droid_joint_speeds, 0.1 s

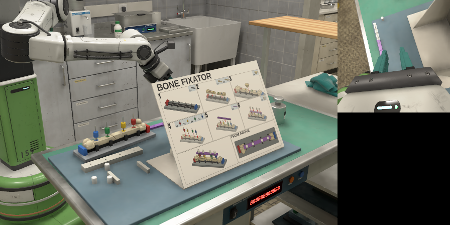R joints 50 83 -100 115 -96 44 -8, 749 189 179, 20 61 -77, 95 -31 1, 34. Torso joints 479. Base. Camera 1583 -734 599, -63 68 -38, 73 68 0

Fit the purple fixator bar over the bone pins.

[-0.25, -0.24, -0.27, 0.24, -0.67, -0.18, 0.47, 0.64, 0.000, 0.000, 0.000, 0.00]
